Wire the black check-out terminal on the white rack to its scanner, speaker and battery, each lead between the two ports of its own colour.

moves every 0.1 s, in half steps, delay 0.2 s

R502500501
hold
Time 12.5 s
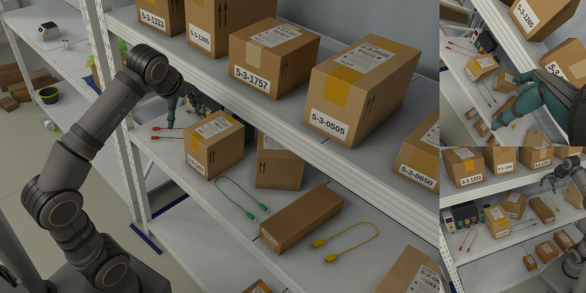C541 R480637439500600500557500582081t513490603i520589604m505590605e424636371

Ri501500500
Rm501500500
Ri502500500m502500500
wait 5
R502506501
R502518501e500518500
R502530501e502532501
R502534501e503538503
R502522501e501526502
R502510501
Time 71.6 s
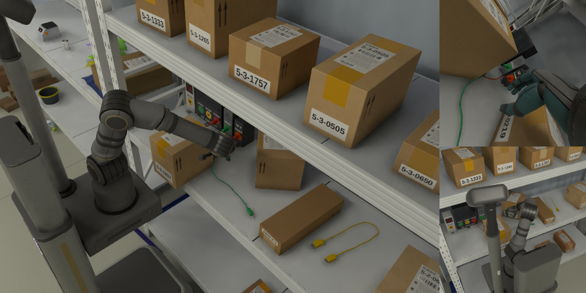C541 R509725499520596517505481598032t512517605i519562606m506561606e434646457

R552522427489560479500
R552522429489560480500
R547524432490560485500
R540526436492560492500
R528528441496560501500
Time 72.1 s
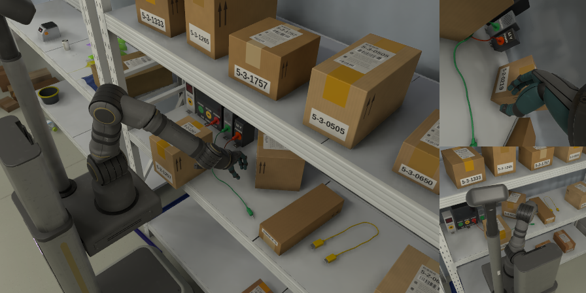C541 R520729481537593497546485587032t512517605i519562606m506561606e429644459

R518530447498560508500
R508532453501556513500
R502536461502550515500
R499534471505540514500
R499528481504530509500
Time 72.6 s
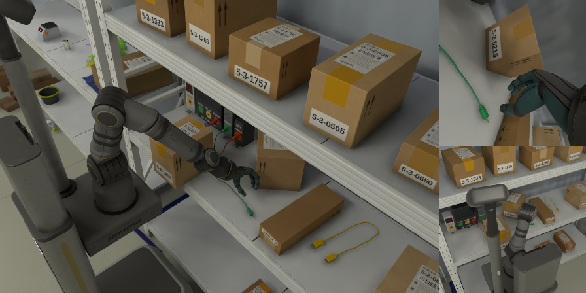C541 R525736467530593478581488558032t512517605i519562606m506561606e431645458

R501518488
R504510493
R505504495
R504502499
hold
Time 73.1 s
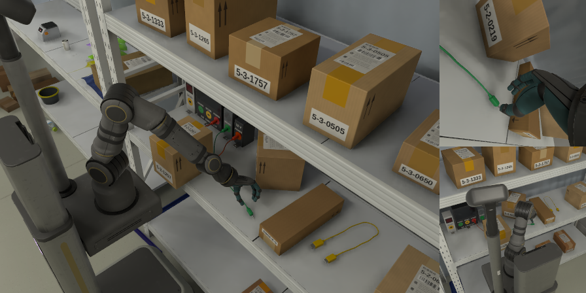C541 R525742462518595475591493540032t512517605i519562606m506561606e436645463

hold
R502500501
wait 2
R504516501t500504499i500497499m500498499
R506534500500498500500t501514497i500492498m499493498
R508548500t501504499i500497499m500498499e542516528
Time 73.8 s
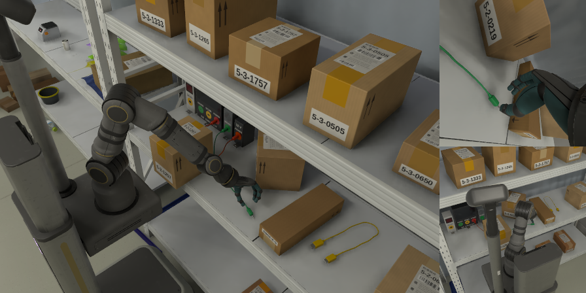C541 R525742462519595475591493540032t512517605i519562606m506561606e436646463

R507550498t501514496i500493498m500493498e544518530
R504540499t500495502i500501501m500501501e534516528
R502528499t500504500i500498500m500497500e523512521
R502516501t499491502i500503501m500503501e513508514
Rm500502501e508506510
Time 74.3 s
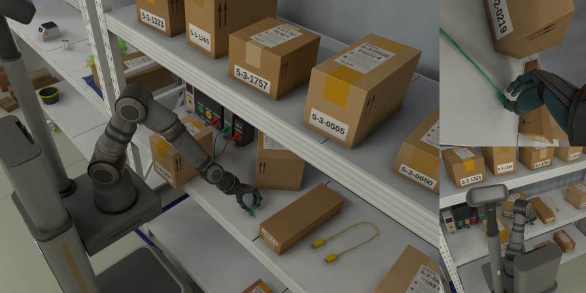C541 R526751462519595475591493541013t513529602i520555604m505555604e444649468

hold
R498502499t500495501
hold
Rt501496501
hold
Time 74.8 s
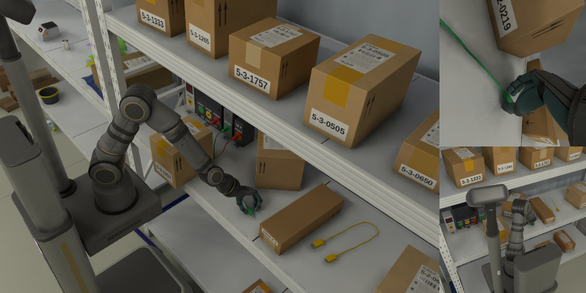C541 R526753462519595475591493541023t512522604i520557605m505558605e446650470

Rt501500501i500499500m500497500
Rt501503501i500496501m500495500
Rt501504501m500495500
Rt501505500i500495500m500495500
Rt501506500i500493500m500495500
Rt501506500i500493500m500495500
Rt500506500i500493500m500494500
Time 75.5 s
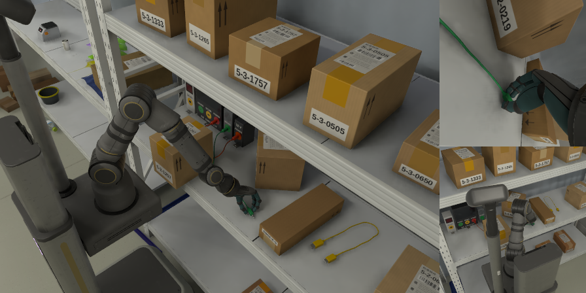C541 R526753462519595475591493541017t512525605i520555606m505553605e445650470

Rt500500499i500491499m500500499
Rt500504499i500493499m500498499
Rt501511496i499492497m500495497
Rt502519494i498491496m499491497
Rt503523491i498488495m499489495
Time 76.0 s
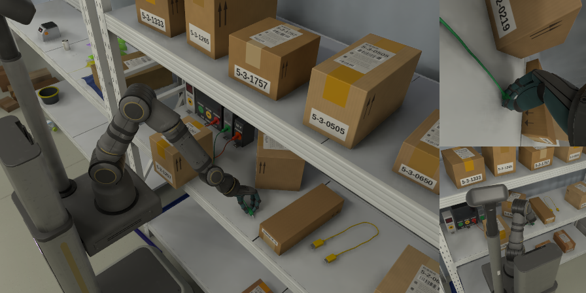C541 R527753462520595475591492541010t512527605i520549607m506550606e445650470

R498502499
R498490499498498501500e493496502
R498476501497494503500e481490495
R496456507495484503500t502518493i497490496m499491495
R493442511493474504500t502516495i497491497m499492497
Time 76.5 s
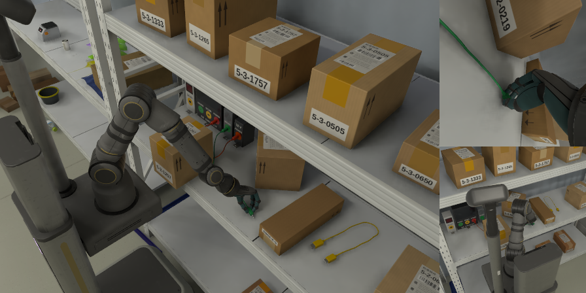C541 R526753462519595475591493541007t513529605i521549606m505549606e445649470

R489440518491464504500
R487446526489456503500t503518493m500492496
R482460539490448506500t502516494m500492496
R478470550493442504500
R478478560497438503500
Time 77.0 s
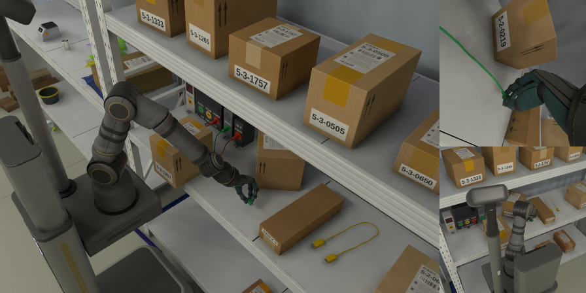C541 R525741465522594474580497559008t512529605i520549606m505549606e436645466

R480484569501436502500t502517494
R482488576504436501500
R482492576506436502500t502519493i498490496
R482492576506436502500t502516495i499491497
R482492576503436503500e526508496
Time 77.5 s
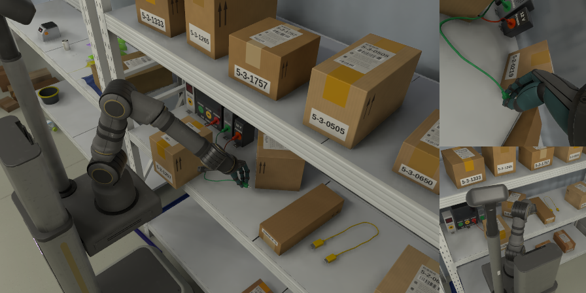C541 R520736479531594484545500589008t513529605i520549606m505549606e434645467

R481490580503436503500
R480490584503438505500m499493497
R478490589500438506500
R478490598498438508500
R477490603496438509500
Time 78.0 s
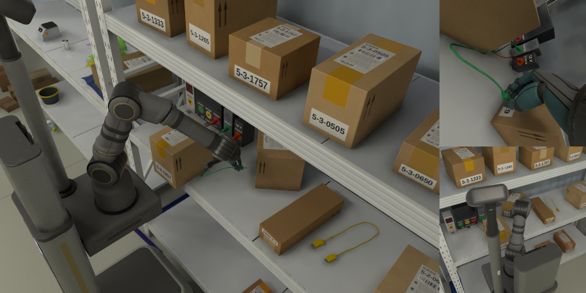C541 R516734499531595505492498600008t512528605i521548606m505549606e441647467

R476490607495440511500
R469492608493444511500
R464492606496450509500t503518494
R453492606496460507500t503520493i497490496m500491496
R446492602499470504500t504522492i497489496
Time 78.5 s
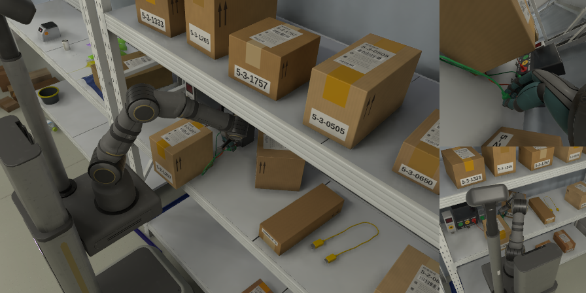C541 R510732520521597513452499588008t512528605i521548606m505549606e449652472

R438494600499480502500t503521492
R433494596500484500500t503516495i498491497m500493497
R431494596500488500500
R429494595502488501500t503516494
R431494596502488501500
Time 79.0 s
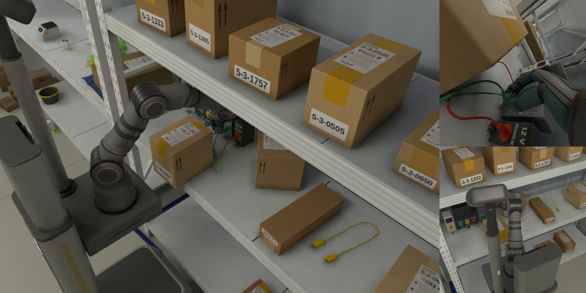C541 R498731543515598515433499574008t513529605i520549606m505549606e451654480

R431494596502488501500
R431496596502490501500
R432498594502492499500
R435508588505500495500t502517494m499492496
R443520582506508491500t503519493i498489496m499491496
